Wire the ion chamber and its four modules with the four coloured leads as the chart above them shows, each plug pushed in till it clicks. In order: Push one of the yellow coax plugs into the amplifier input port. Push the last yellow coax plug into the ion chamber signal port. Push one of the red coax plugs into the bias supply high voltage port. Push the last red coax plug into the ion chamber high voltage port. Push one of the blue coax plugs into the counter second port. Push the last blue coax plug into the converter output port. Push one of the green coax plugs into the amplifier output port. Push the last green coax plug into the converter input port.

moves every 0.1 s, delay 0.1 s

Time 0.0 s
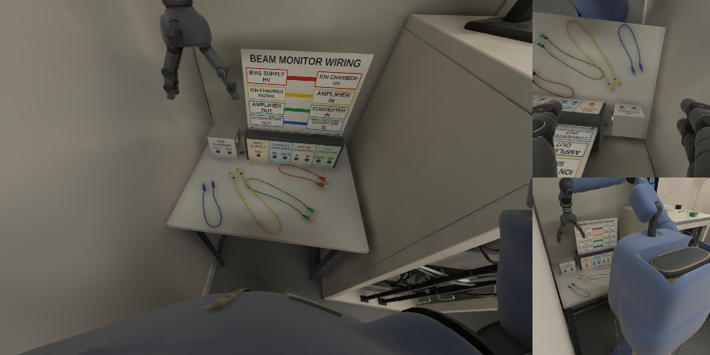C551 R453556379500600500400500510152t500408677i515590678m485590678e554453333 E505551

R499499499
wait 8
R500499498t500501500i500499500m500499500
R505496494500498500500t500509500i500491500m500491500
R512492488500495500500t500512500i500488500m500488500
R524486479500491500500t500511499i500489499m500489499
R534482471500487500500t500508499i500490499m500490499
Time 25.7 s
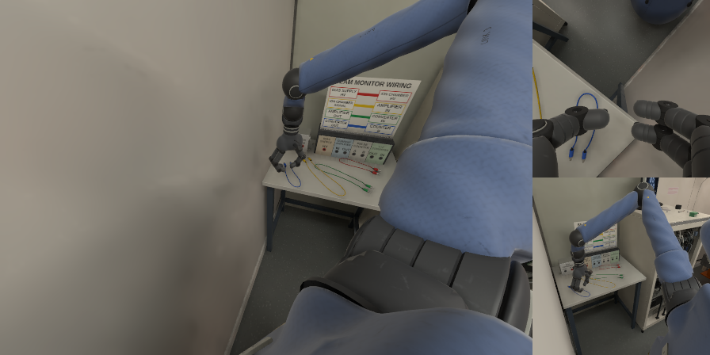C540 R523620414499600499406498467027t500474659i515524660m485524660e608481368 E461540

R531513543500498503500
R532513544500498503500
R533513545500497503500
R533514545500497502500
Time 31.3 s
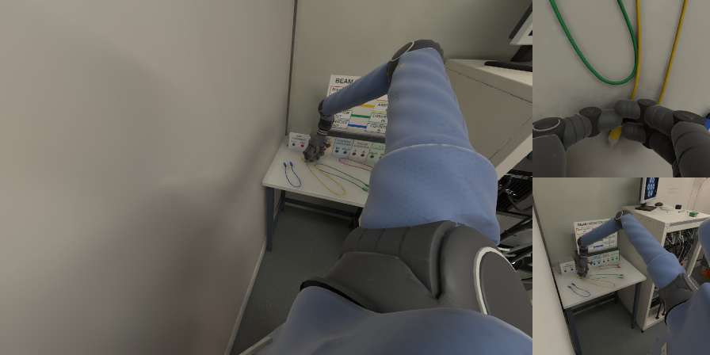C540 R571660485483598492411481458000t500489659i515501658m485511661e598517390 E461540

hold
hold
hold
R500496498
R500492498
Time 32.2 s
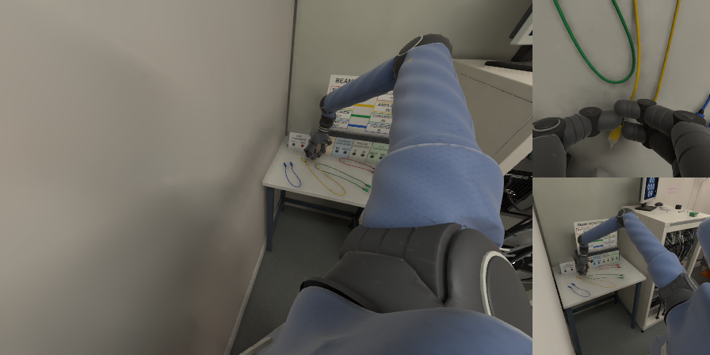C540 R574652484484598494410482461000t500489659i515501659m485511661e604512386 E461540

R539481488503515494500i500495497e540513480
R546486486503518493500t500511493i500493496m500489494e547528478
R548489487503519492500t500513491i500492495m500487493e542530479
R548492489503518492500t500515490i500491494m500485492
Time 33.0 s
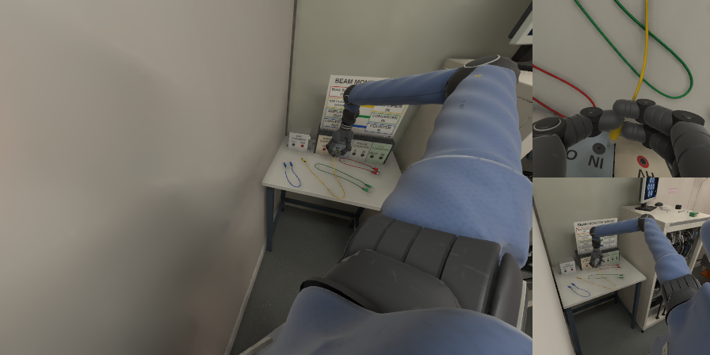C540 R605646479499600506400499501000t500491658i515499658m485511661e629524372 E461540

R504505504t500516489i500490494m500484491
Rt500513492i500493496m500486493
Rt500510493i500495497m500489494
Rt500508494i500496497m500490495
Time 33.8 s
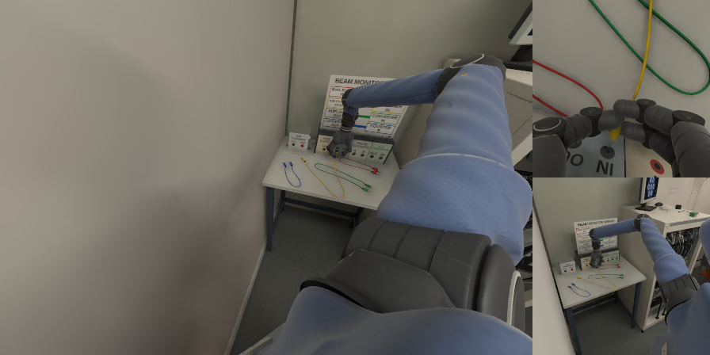C540 R608650482501600505400501502000t500490659i515500658m485511661e625524375 E461540

R502500503501497500500
R501499503
R500498502
R500498501
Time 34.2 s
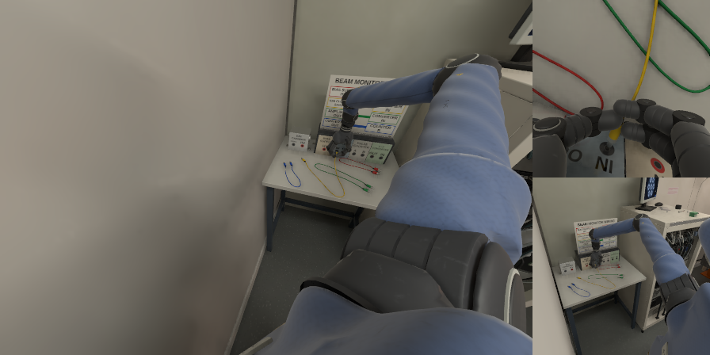C540 R608651484501600506400501498000t500490659i515500658m485511661e624523376 E461540

R501498501
R501497502
R502497502
R502498504t500510494i500495497m500490495
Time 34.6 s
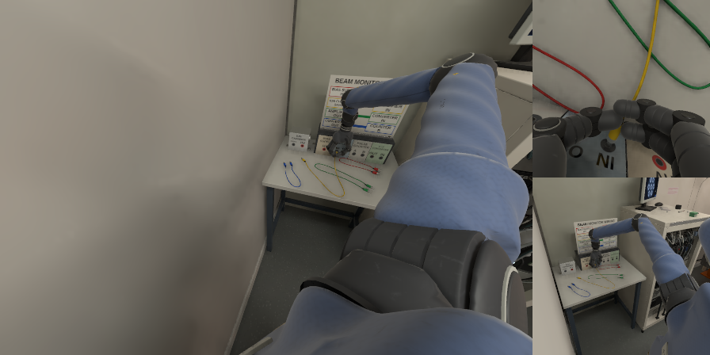C540 R609651486501600506400501498000t500490659i515500658m485510661e622523377 E461540

R502498505t500512493i500493496m500488494
R502498506t500513491i500492495m500487493
R502498507t500515490i500490494m500485492
R502498507t500516488i500489493m500483490
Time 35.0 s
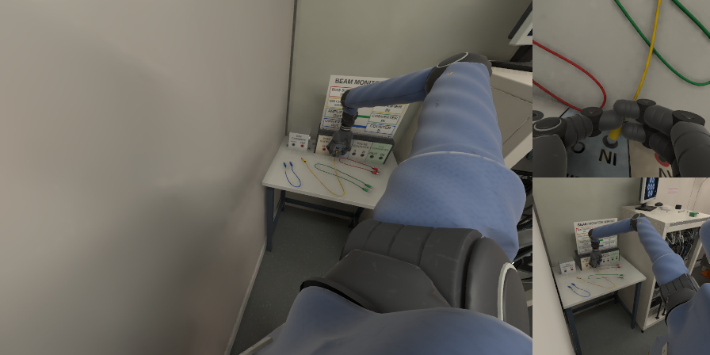C540 R610651488501600506400501498000t500491659i515500658m485511661e621523379 E461540

Rt500518487i500488492m500482489
R501497502
R500497499
R499497498
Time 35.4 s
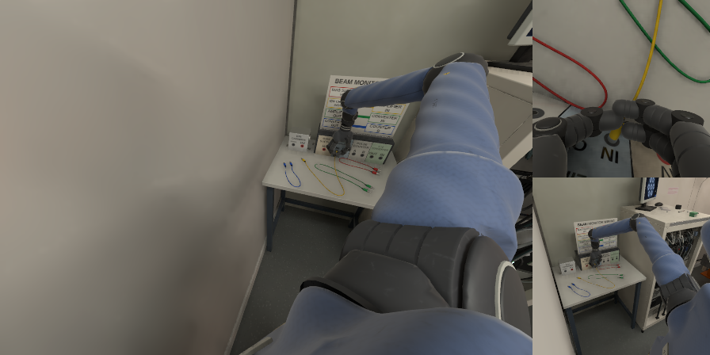C540 R610651489501600507400501498000t500491659i515499658m485511661e620523380 E461540

hold
hold
Rt500515488i500492493m500484490
Rt500504495i500504499m500495495
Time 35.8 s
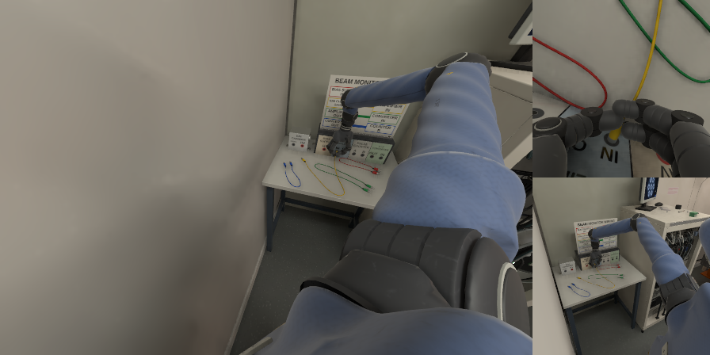C540 R610651488501600507400501498000t500491659i515499658m485511661e621523378 E461540

Rt500491499i500513500m500506498
Rt500486501i500520502m500511499
Rt500485503i500518503m500512501
Rt500490501m500507501
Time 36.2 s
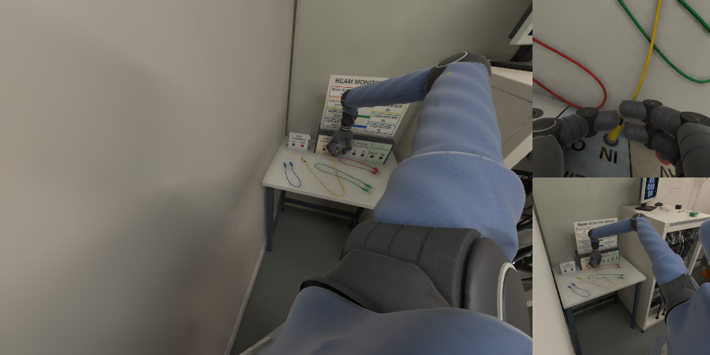C540 R609651488501600507400501498007t500484658i515510658m485515659e620523378 E461540

R500498497t500498500
Rt500501499
Rm500499500
Rt500501500
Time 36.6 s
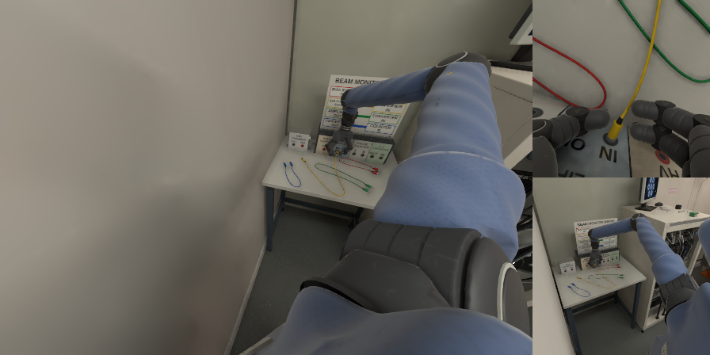C540 R609651488501600507400501498023t500476659i515521660m485522660e620523378 E461540

R500496498
R500492497
R497486492499500500500
R494479484497499500500
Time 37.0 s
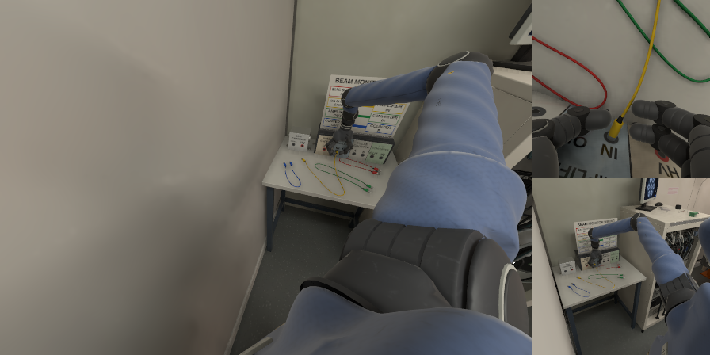C540 R609649487501600506400501498022t500477659i515521660m485521660e621522378 E461540

R486476480496497500500t500498500i500503500m500503500
R475480480496495500500
R462487485496491500500
R452496493498487500500
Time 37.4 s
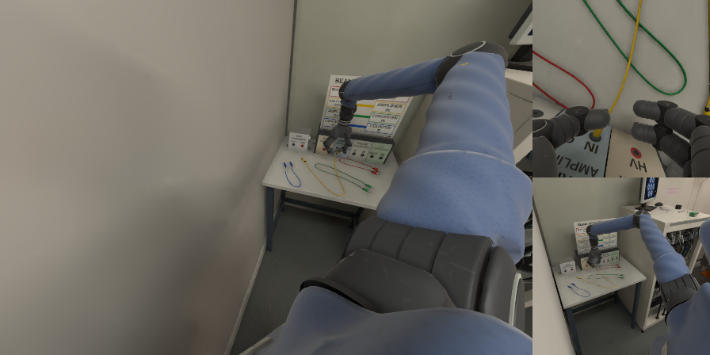C540 R601641480500600502400500492026t500475659i515524660m485524660e622517375 E461540

R447502499499485500500
R446503501499485500500
R446503501500485501500
R448503501500485501500
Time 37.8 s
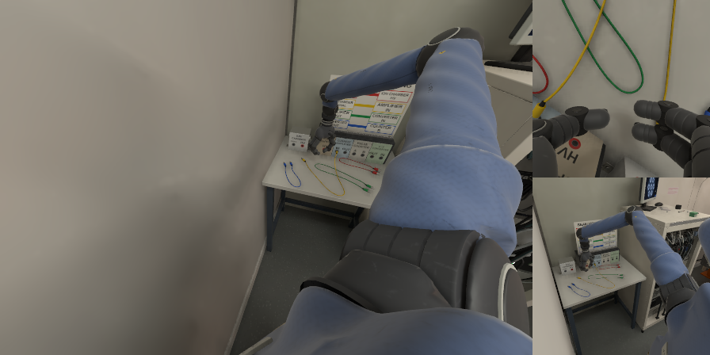C540 R577643480501600500405501470027t500475659i515524660m485524660e611511382 E461540

R459507500500488501500
R472513499500492501500
R485515499501495501500
R495511499
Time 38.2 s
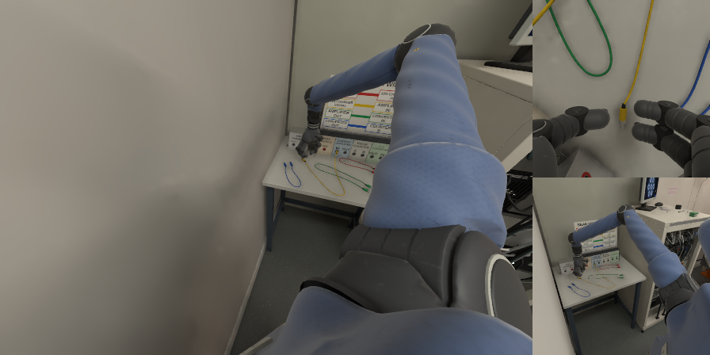C540 R562648481501600499411501455027t500475659i515524660m485524660e599509388 E461540

R500506498
hold
hold
hold
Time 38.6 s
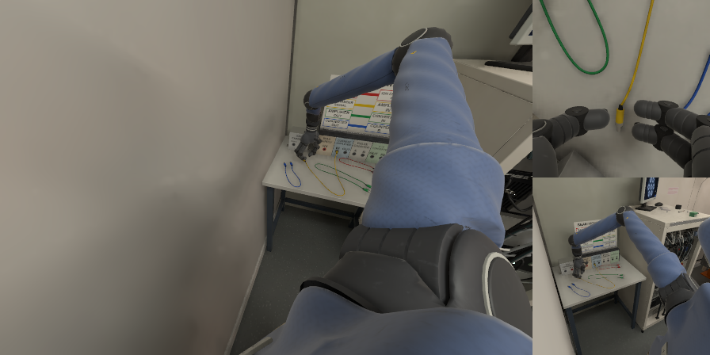C540 R561651481500600500411501454027t500475659i515524660m485524660e598511388 E461540

R500498499
R500502499500501500500
R499508499
R499514498500502500500
R499517498
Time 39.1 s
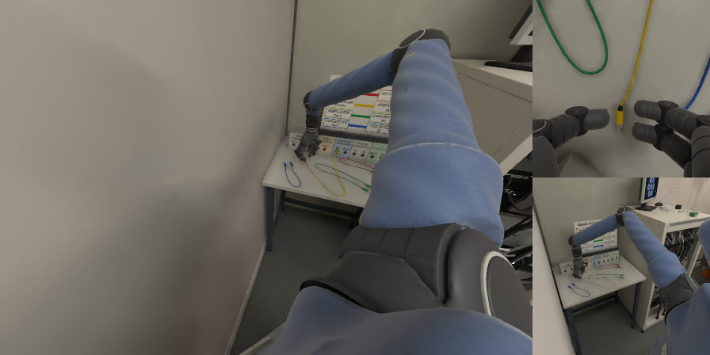C540 R561653481500600500411500454027t500475659i515524660m485524660e597512389 E461540

R499514498500502501500
R499509498
R501504498501500500500t500506500i500495500m500495500
R502500498
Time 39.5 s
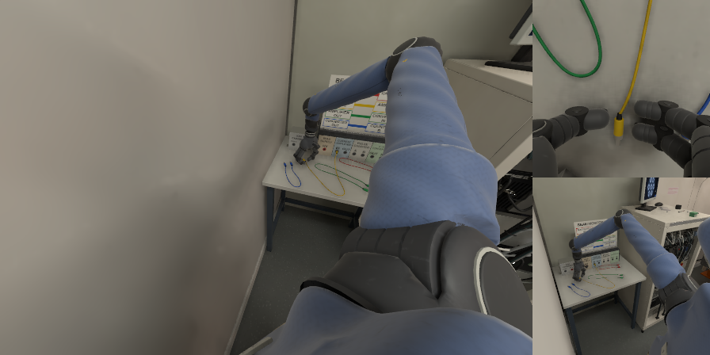C540 R560660481500600500410500457027t500475659i515524660m485524660e597516391 E461540

Rt500505500i500495500m500495500
R501498499t500503500i500495500m500495500
Rt500502500i500495500m500495500
Rt500503500i500495500m500495500
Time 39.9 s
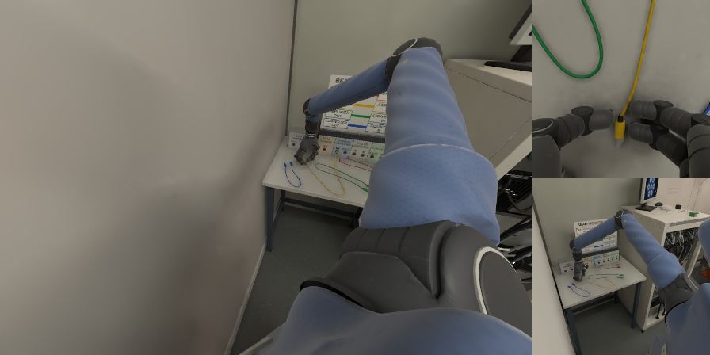C540 R561660481500600500410500457015t500481659i515518660m485518660e597516391 E461540

Rt500504500i500495500m500495500
Rt500504500i500495500m500495500
Rt500504499i500495500m500495500
Rt500500499i500495500m500495500
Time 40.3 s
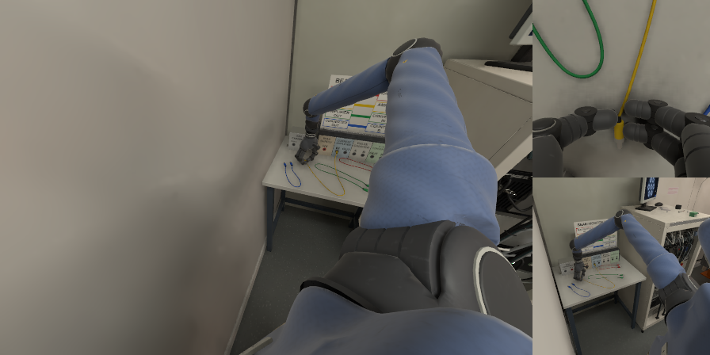C540 R561660481500600500410500457005t500485659i515512660m485512660e597516391 E461540

Ri500494500m500501500
Ri500494499
Ri500497499m500499499
Rt500504498i500498498m500496498
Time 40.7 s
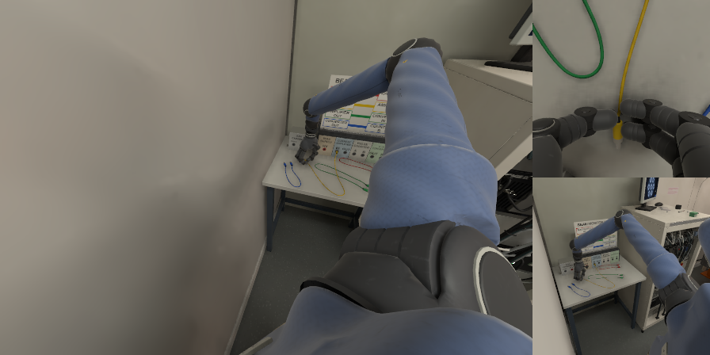C540 R561660481500600500410500457002t500484659i515507661m485511660e597516391 E461540

hold
R500497498m500496498
R500495498t500504498i500498498m500496499
R499489499t500505498m500496499
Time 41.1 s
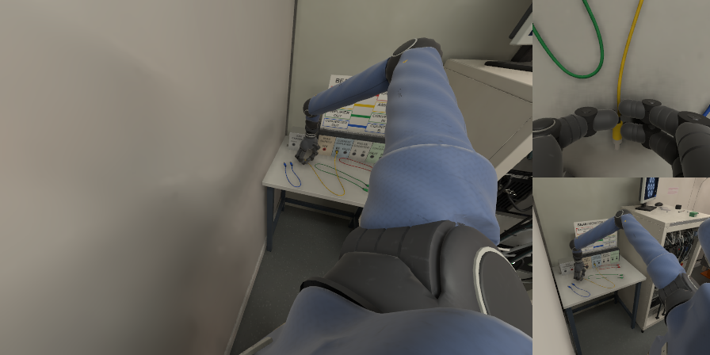C540 R561660481500600500410500457001t500485659i515506660m485510660e597516390 E461540

R498480500500501500500i500497498m500495498e499499500
R492474504500507500500t500506497
R483473511501516500500t500506496i500496498m500494497
R472476519502524500500t500507496
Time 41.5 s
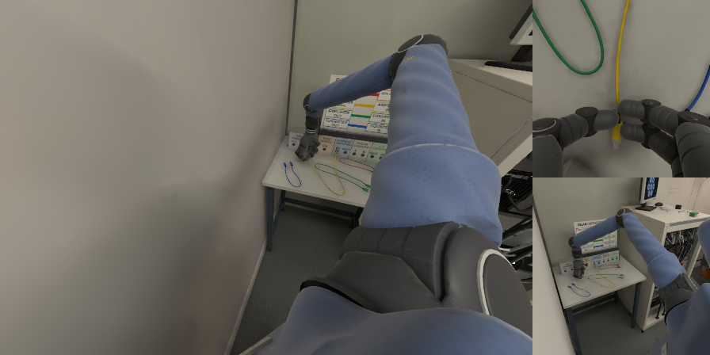C540 R560653482500600501408500461000t500485659i515505659m485510660e598514389 E461540

R464481525502532500500i500496498m500493497
R462485527502534500500t500508496i500496498
R467491526502530500500
R478499524502523500500t500509495i500496498m500491496
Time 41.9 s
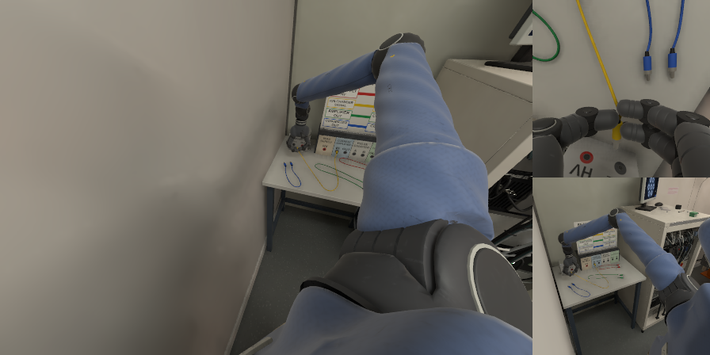C540 R545645493501600503400501505000t500486659i515504659m485510660e585514395 E461540

R492508519502512500500
R499511514502505500500t500510494i500495498e479514509
R502509508i500495497m500490495e482509507
R502503503t500511493i500495497m500489495e489505504
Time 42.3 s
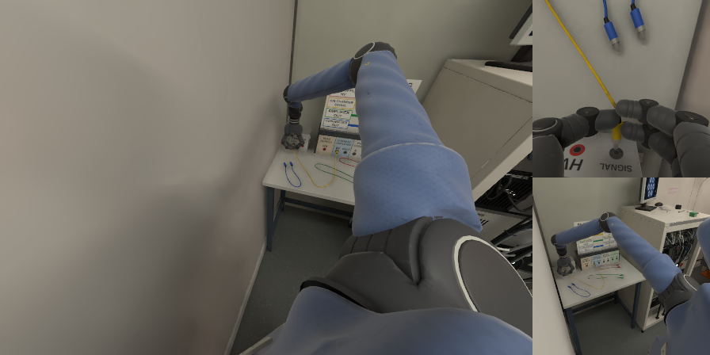C540 R539649503502600505404501528000t500486659i515502659m485510661e572519400 E461540

R501500500
Rt500512492i500494496m500488494
hold
hold
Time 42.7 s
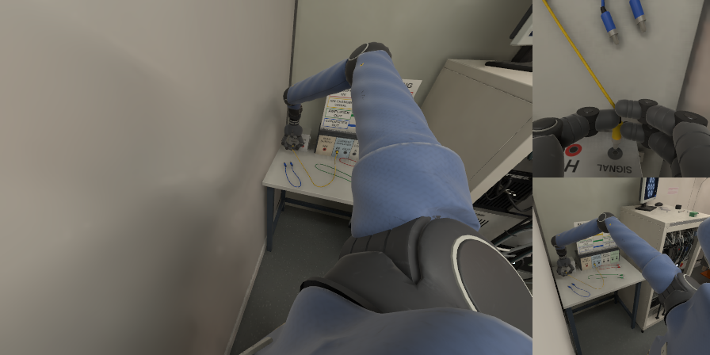C540 R540650504502600505404500528000t500487659i515502658m485510661e572519400 E461540

Rt500514491i500493496m500487493
hold
R501498499499500500500
R501498502498500501500t500515490i500492495m500485492
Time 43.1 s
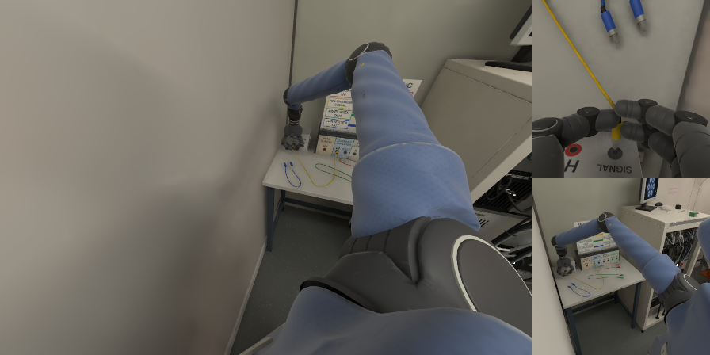C540 R540650504502600505404500528000t500487660i515502658m485510661e571519400 E461540

R501499504498500501500
R501500504497499501500e478508506
R501500503t500517489i500491495m500484491e478506506
R501498502e484507505
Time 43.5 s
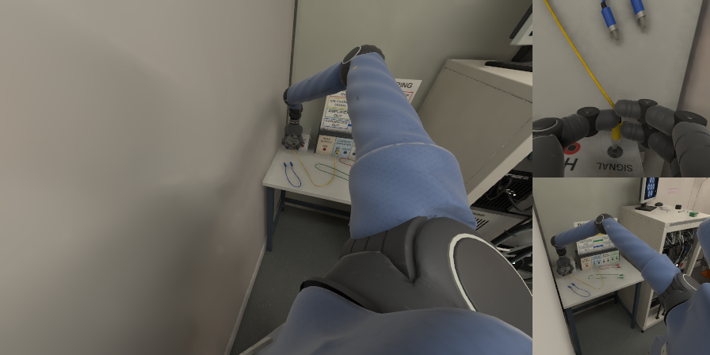C540 R540651506500600501404500527000t500487660i515501658m485510661e567520401 E461540

R501497501e489508504
R502497501t500518487i500489493m500483490e489507504
R502498502e488507504
R502498503t500519486m500482489e485507505
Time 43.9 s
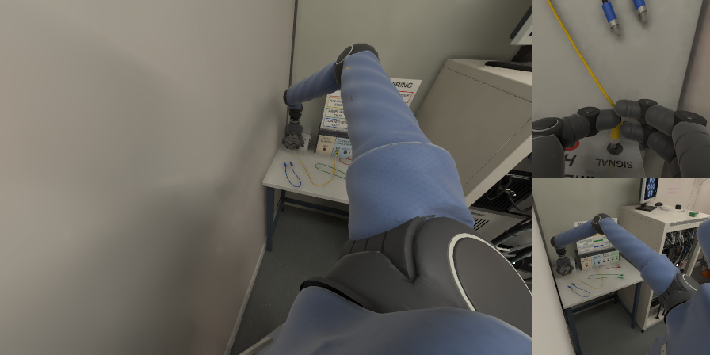C540 R541651507500600501404500527000t500487660i515501658m485509661e564519402 E461540

R503498505e484507505
R504498508e485507504
R506498509t500520485i500487492m500481488e484506504
R507498511e484507504
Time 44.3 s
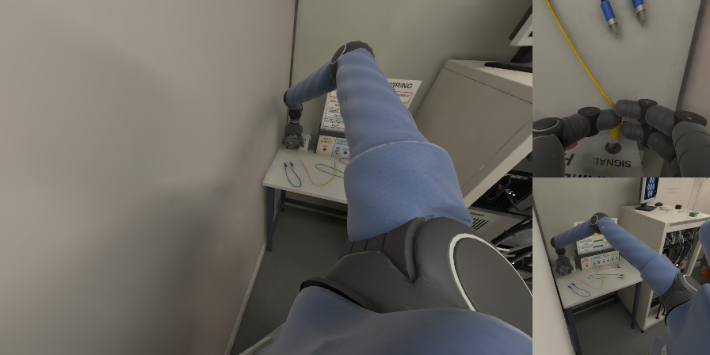C540 R541651509500600500404500527000t500488660i515502658m485509661e560518403 E461540

R507499512e485510505
R508498512e488511505
R508499510
R507499507
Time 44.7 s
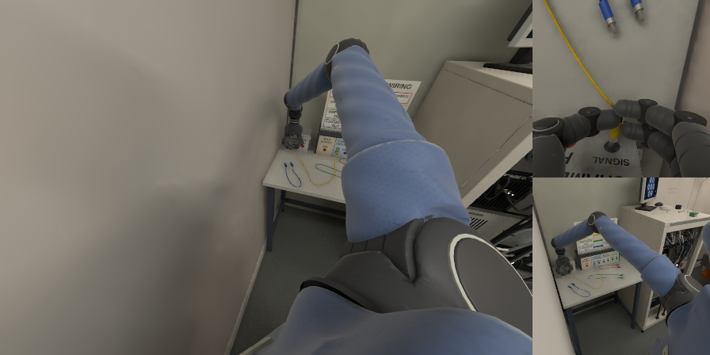C540 R541651510500600500404500527000t500488660i515502658m485510662e557517404 E461540

R507499506
R506498506
hold
hold
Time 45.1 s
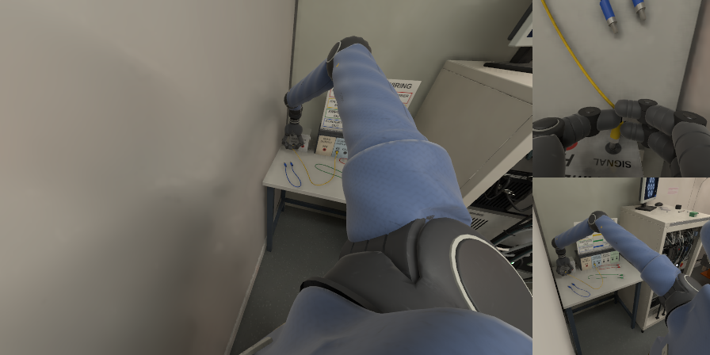C540 R541651509500600501404500527000t500488660i515502658m485510662e558516403 E461540

hold
R505498504
R504498500
R503498496499499500500
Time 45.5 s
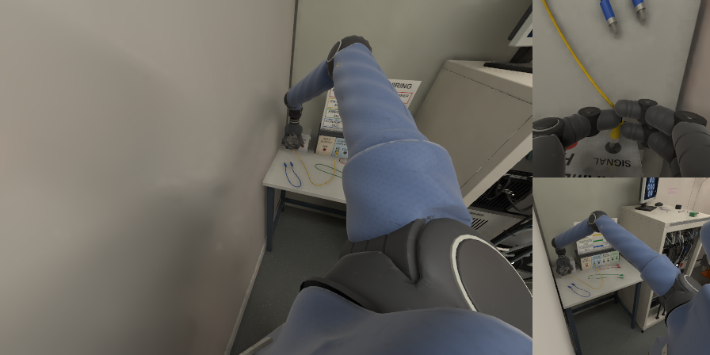C540 R541651509500600501404500527000t500488660i515502659m485510662e558515403 E461540

R501497493498497500500
R500496493497492501500
R499494494496487502500t500519486i500488492m500481489
R499495496497491501500t500516488i500490494m500484491
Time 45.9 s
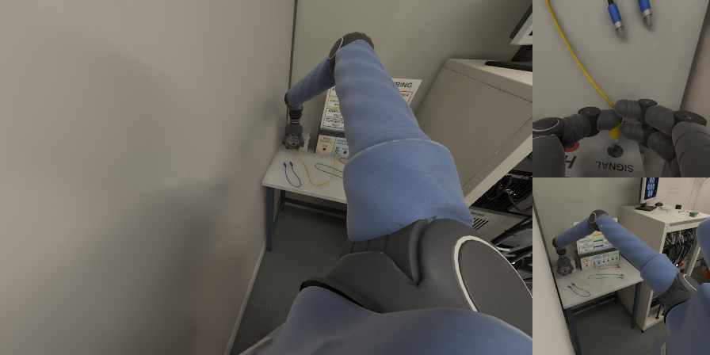C540 R541651506500600499402500521000t500488660i515501659m485509662e558513401 E461540

R499497498498497500500t500518487i500489493m500482490
Rm500483490
Rt500515490i500492495m500485492
R501498498t500511493i500494497m500488494
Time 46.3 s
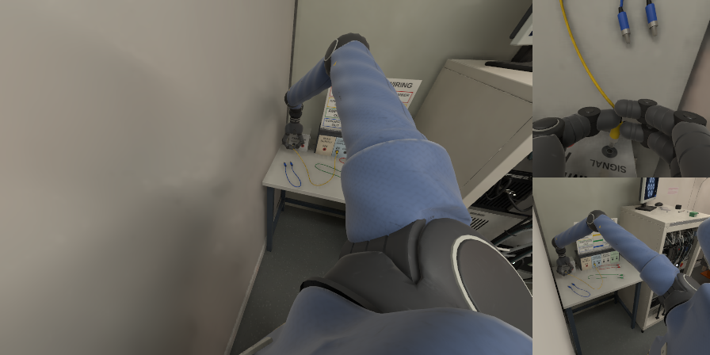C540 R541650506499600495401500512000t500488660i515501659m485509662e556514402 E461540

hold
R500498499502500500500
R500498499504500499500
R500498499504500499500
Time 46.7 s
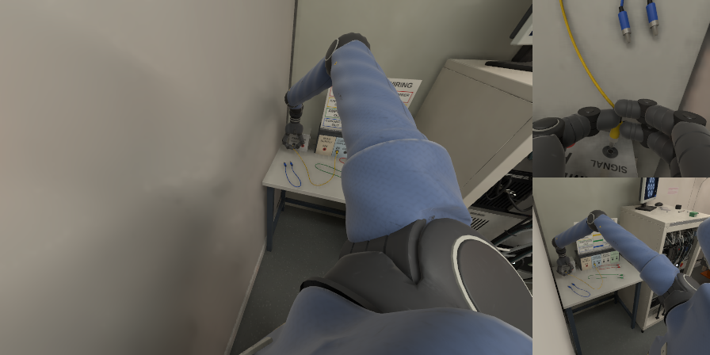C540 R541650506499600496401500512000t500487661i515501659m485509662e556513401 E461540

R500498500503500500500
R501497502
R501498502
R501498502
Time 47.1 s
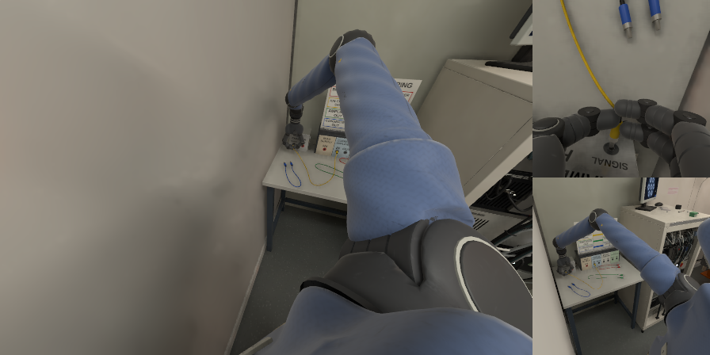C540 R541650507500600500401500513000t500487661i515501659m485509662e558512401 E461540

R501497503
R502497504t500513492m500487493
R502498505t500514490i500492495m500486492
R502499506t500516488i500491494m500484490
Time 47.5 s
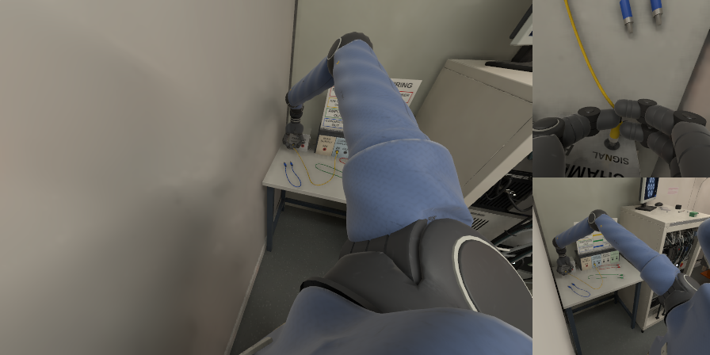C540 R542650509500600500401500512000t500487661i515501659m485509662e557514402 E461540

R503498508t500518487i500489493m500483489
R503498507t500520485i500488492m500481488
R502498505t500521484i500486491m500480487
R502498503
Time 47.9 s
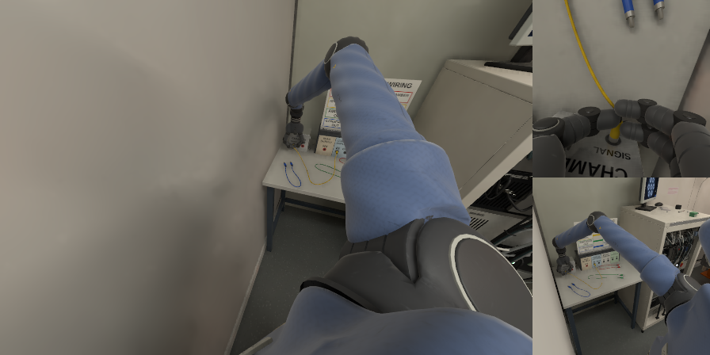C540 R542650511500600500401500512000t500488661i515501659m485509662e556516403 E461540

R501498499
R500498498
R500498498
hold
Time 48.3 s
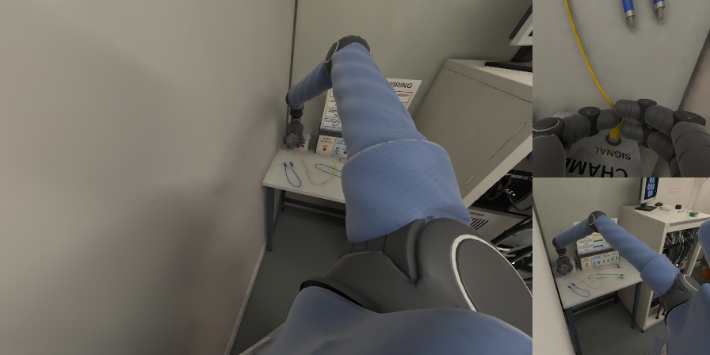C540 R542650510500600501401500512000t500487661i515501659m485509662e556515402 E461540

hold
Rt500519486i500490493m500482489
Rt500508491i500502497m500494493
Rt500495498i500515501m500508497
Rt500489500i500520502m500512498
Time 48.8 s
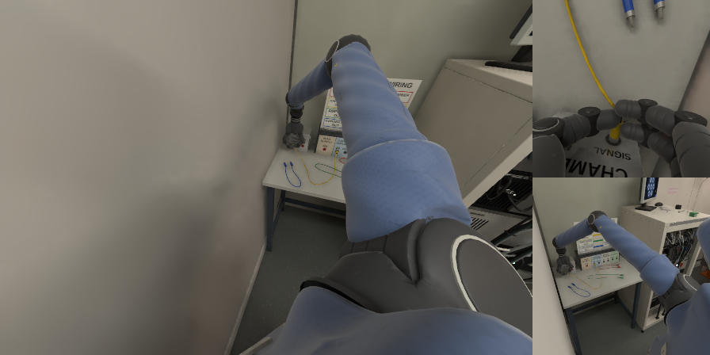C540 R542650510500600501401500512000t500488659i515502658m485510661e557515402 E461540

Rt500487502i500519503m500513500
Rt500491500i500509501m500507501
Rt500498499
Rt500501499
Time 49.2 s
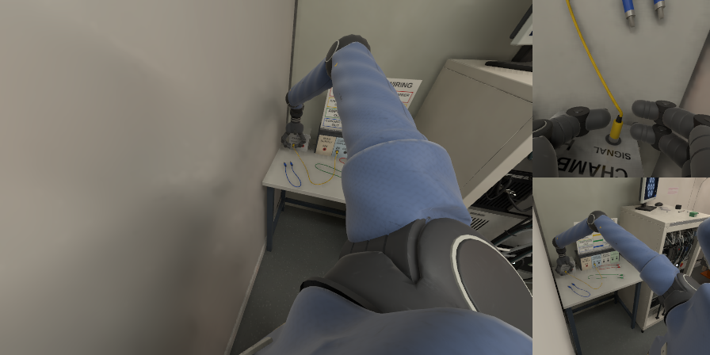C540 R542650510500600501401500512024t500475659i515522660m485522660e556515402 E461540

R500496497
R499492496t500501500
R498485490
R497478481500501500500
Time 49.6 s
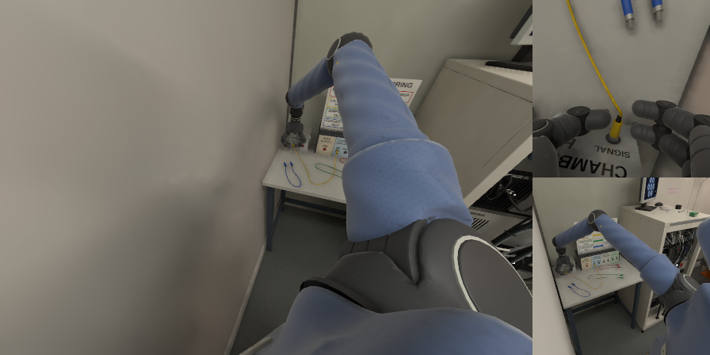C540 R542648509500600500401500512023t500477659i515522660m485522660e557513401 E461540

R505477474500506500500t500496500i500504500m500503500
R519482470500513501500
R536489470500520502500m500503500
R549496474500525502500
